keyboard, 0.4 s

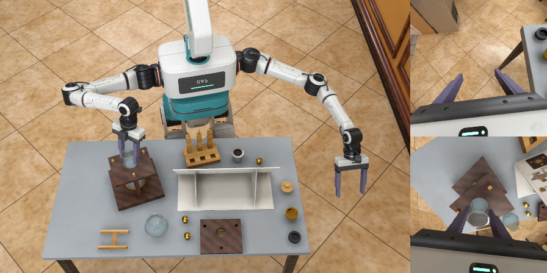R -347 1433 1017, -12 97 -23, 88 0 -48, 57. L 585 1584 929, 7 86 -50, -99 0 -14, 96. Base. Camera 1655, -2 79 62, 100 2 0

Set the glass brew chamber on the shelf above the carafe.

R> z17
